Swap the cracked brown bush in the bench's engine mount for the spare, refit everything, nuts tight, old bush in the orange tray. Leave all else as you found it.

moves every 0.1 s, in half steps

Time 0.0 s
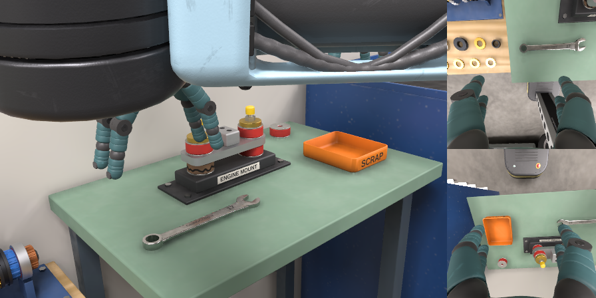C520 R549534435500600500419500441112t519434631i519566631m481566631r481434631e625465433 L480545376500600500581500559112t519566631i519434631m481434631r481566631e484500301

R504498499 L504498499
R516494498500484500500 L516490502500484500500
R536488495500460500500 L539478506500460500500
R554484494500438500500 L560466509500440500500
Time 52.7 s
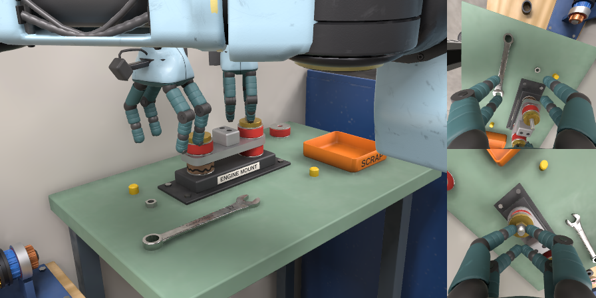C520 R506559456500600500515500401012t519485631i519514631m481506630r481494630e580484462 L478553412499600500422499563066t519541631i519459631m481459631r481541631e451500341

R511502478500360500500 L523466478500558500500
R515502482500360500500 L516478488500536500500
R518502483500360500500
R523502489500358500500
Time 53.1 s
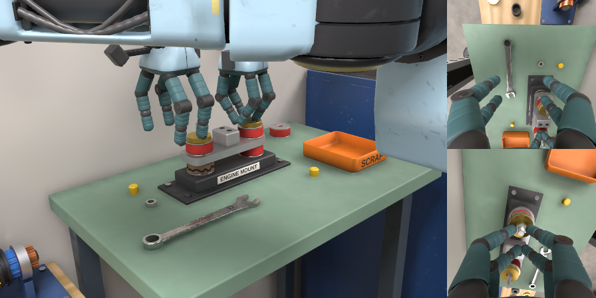C520 R508559453500600500585500447012t519485631i519514631m481506630r481494630e582487463 L480549410499600501437499578066t519541631i519459631m481459631r481541631e451498339

R523502493500358500500 L502500500
R526500496500360500500e522508511
R525500502500360500500e520506509
R523502507500360500500e520508509
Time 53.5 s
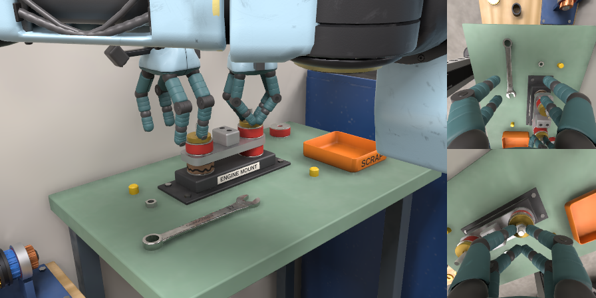C520 R512559453500600501595500531012t519486631i519514631m481506630r481494630e585488465 L480549410500600501437499577066t519541631i519459631m481459631r481541631e451498339

R522502511500358500500e520512509 Le498492502
R518500515500358500500e518514510
R515500518498360500500e515512508
R511502521500360498500
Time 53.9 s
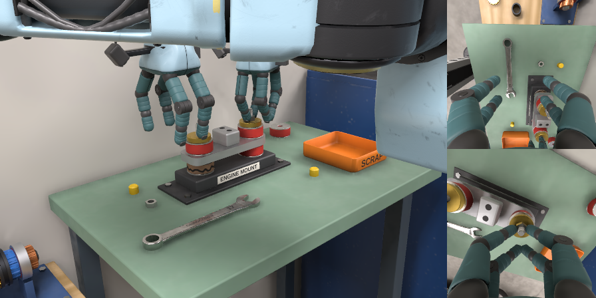C520 R515559456500600500537500593012t519485631i519514631m481506630r481494630e589490467 L480549410500600501437499577066t519541631i519459631m481459631r481541631e451497339

R507502521500360498500
R501502522500358500500
R497502521500360500500
R493502519500360500500
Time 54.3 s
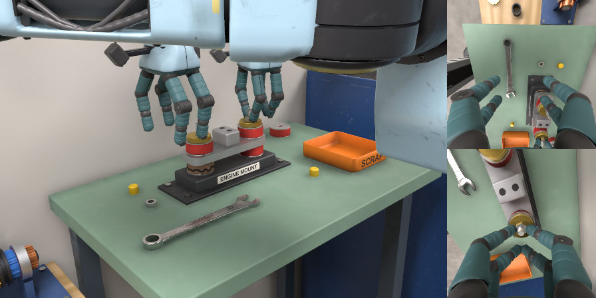C520 R514559460500600500453500588012t519485631i519514631m481506630r481494630e590492467 L480549410500600501437499577066t519541631i519459631m481459631r481541631e451497339

R488500516500360500500
R484502512500358500500e481508495
R483500509502366500500
R488500504502408500500
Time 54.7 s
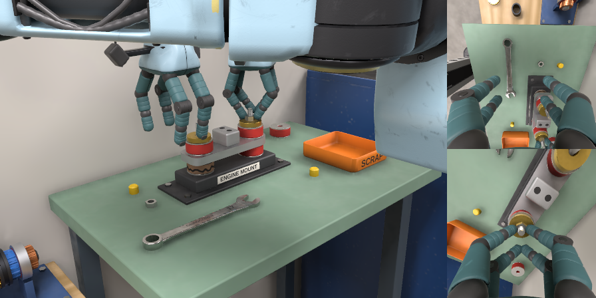C520 R511559462500600500403500524012t519486631i519514631m481506630r481494630e588494467 L480549410500600501437499577066t519541631i519459631m481459631r481541631e451497339

R496502501502454500500
R500502500
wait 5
L504498499
hold
hold
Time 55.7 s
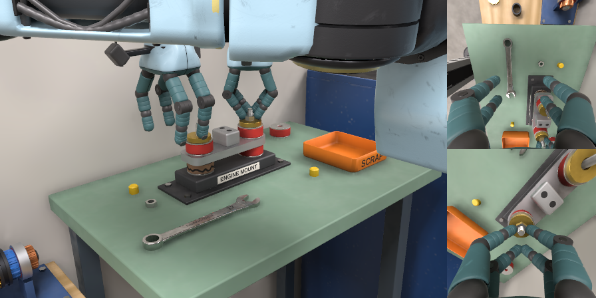C520 R511559462500600500401500512012t519486631i519514631m481506630r481494630e587494467 L480549410500600501437499577066t519541631i519459631m481459631r481541631e451497339

hold
R504498499500502500500t500503499i500496499m500497499r500503499
R504496499500510500500t500501500i500501500m500499500r500499500
R510496497500548500500t500498500i500502500m500502500r500498500
R517496493500590500500t500495500i500504500m500504500r500496500
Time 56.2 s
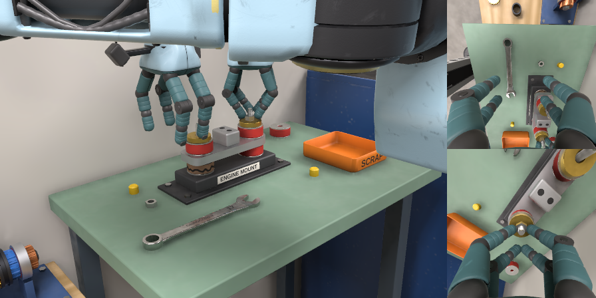C520 R512558462500600500404500529016t519484631i519516631m481507630r481492630e587494467 L480549410500600501437499577066t519541631i519459631m481459631r481541631e451497339

R519498489500620500500t500495500i500504500m500505500r500496500
R518498487500630500500t500497500
R516498484500634500500t500501500i500501500m500508500r500492500e508486501 L502500500
R513498480500634500500t500501500m500507500
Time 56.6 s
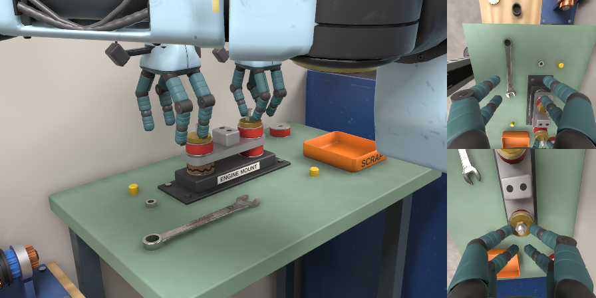C520 R514558460500600500445500584022t519481631i519519631m481512630r481488630e590492467 L480549410500600501437499577066t519541631i519459631m481459631r481541631e451497339

R509500478500634500500m500507501r500494501
R505498477500632500500r500496501
R499498478500634500500
R495500479500634500500t500499500e485486492
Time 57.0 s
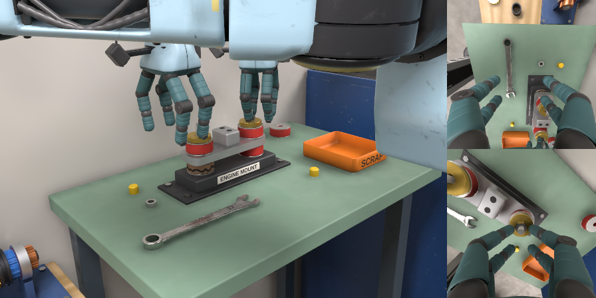C520 R515558456500600500536500593021t519482631i519519631m481518631r481482631e590490467 L480549410500600501437499577066t519541631i519459631m481459631r481541631e451497339

R491500479500634500500
R488498484500632500500
R484498486500632500500
R482498490500632500500
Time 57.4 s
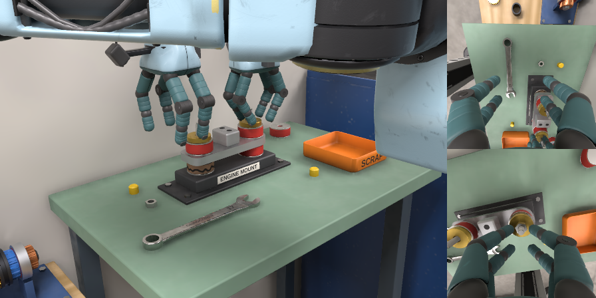C520 R512558453500600500593500537022t519481631i519519631m481519631r481481631e587488465 L480549410500600501437499577066t519541631i519459631m481459631r481541631e451497339

R481498495500634500500
R482500499500634500500
R482500505502634500500e478488487
R483500509502632500500e480486487
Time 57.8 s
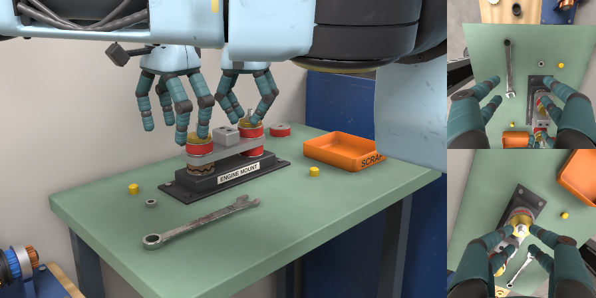C520 R508558453501600500590499456022t519481631i519519631m481519631r481481631e583487464 L480549410500600501437499577066t519541631i519459631m481459631r481541631e451497339

R486498512502632502500
R488498514500634502500
R492498515500634500500
R497500519500634500500
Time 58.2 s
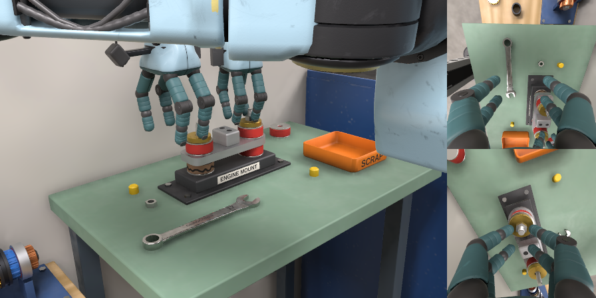C520 R506558456500600500527500404022t519481631i519519631m481519631r481481631e580485462 L480549410500600501437499577066t519541631i519459631m481459631r481541631e451497339

R501498520500632500500
R505498521500632502500
R509498519500632502500e501484496
R512500516500626500500e501482494
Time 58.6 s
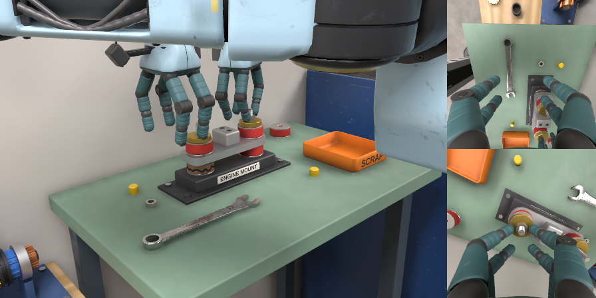C520 R506558460500600500448500415022t519481631i519519631m481519631r481481631e581483461 L480549410500600501437499577066t519541631i519459631m481459631r481541631e451497339

R510498511500588500500
hold
hold
hold
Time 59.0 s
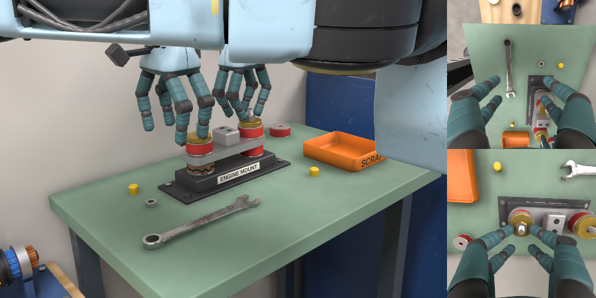C520 R507558461500600500426500433022t519481631i519519631m481519631r481481631e581481461 L480549410500600501437499577066t519541631i519459631m481459631r481541631e451498339

hold
R502500498500490500500t500504500i500494500m500495500r500505500
R499502496500482500500
R499502496500482500500t500504500m500495500r500506500
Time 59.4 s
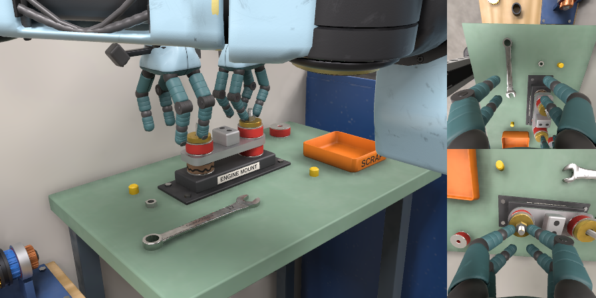C520 R507558461500600500430500428015t519484631i519515631m481515631r481485631e581481461 L480549410500600501437499577066t519541631i519459631m481459631r481541631e451498339

R502500498500488500500t500504500m500495500r500506500
R502500500t500499500i500500499m500495500r500506500
R502502500500496500500t500499500m500495500r500506500
R502502498500496500500m500495500r500506500
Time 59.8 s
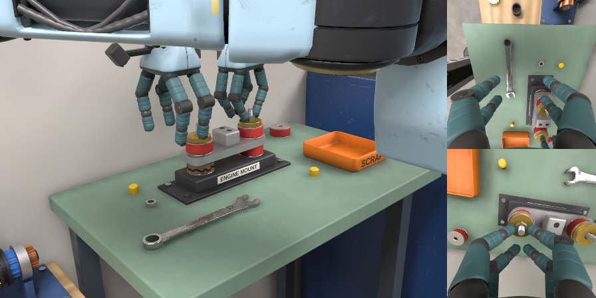C520 R507559460500600500433500425016t519484631i519516631m481510631r481491631e580481461 L480549410500600501437499577066t519541631i519459631m481459631r481541631e451498339

Rm500495500r500506500
R504502497500496500500m500495500
R504502497500492500500t500503499i500495499m500496498r500504498
R501500496500476500500t500506498i500492497m500493496r500507495
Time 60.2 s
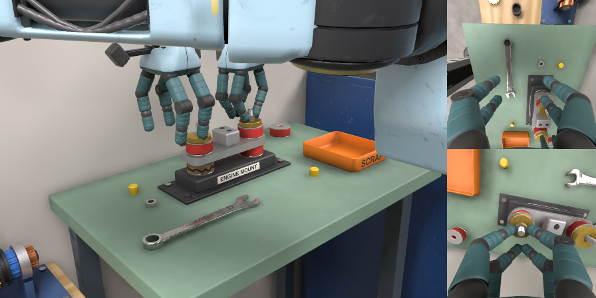C520 R507559460500600500437500423014t519484631i519515631m481507631r481494632e580482461 L480549410500600501437499577066t519541631i519459631m481459631r481541631e451498339

R499500492500454500500
R496500488500420500500i500492497m500493496r500508496
R497500482500390502500m500493497
R499500480500372502500
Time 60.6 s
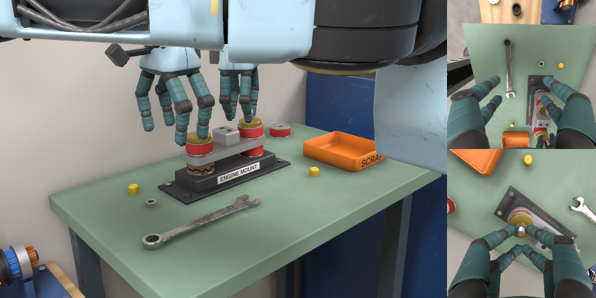C520 R506559458500600500484500401013t519485630i519514630m481507630r481495630e580483461 L480549410500600501437499577066t519541631i519459631m481459631r481541631e451498339

R503500477500366500500
R509500478500364500500
R511500480500364500500
R515500482500364500500e511504506
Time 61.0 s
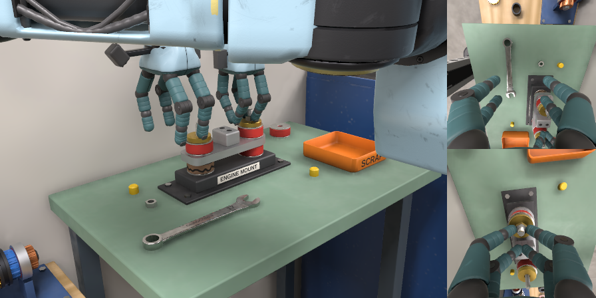C520 R507559454500600500563500423013t519485630i519514630m481507630r481495630e581486462 L480549410500600501437499577066t519541631i519459631m481459631r481541631e451498339

R520500485500364500500
R523500489500364500500
R523500495500364500500
R524500499500364500500
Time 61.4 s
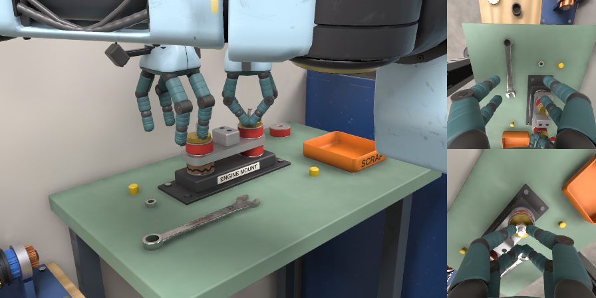C520 R510559453500600501600500497013t519485630i519514630m481507630r481495630e584487464 L480549410500600501437499577066t519541631i519459631m481459631r481541631e451497339

R523500503500364500500
R521500507500364500500
R520500511500364500500
R518500514500364498500e517508508
